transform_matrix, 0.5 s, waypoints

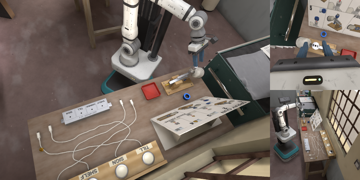R 101 443 245, 14 52 -84, 96 -27 0, 44. Base. Camera 771 348 902, -43 -14 -89, -52 84 12
matrix: 0.231 0.962 0.143 0.101 0.810 -0.272 0.520 0.443 0.539 -0.004 -0.842 0.245; gripper: 0.044
base: 0.000 0.000 0.000

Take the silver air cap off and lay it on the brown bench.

matrix: 0.231 0.962 0.143 0.101 0.810 -0.272 0.519 0.444 0.539 -0.004 -0.842 0.210
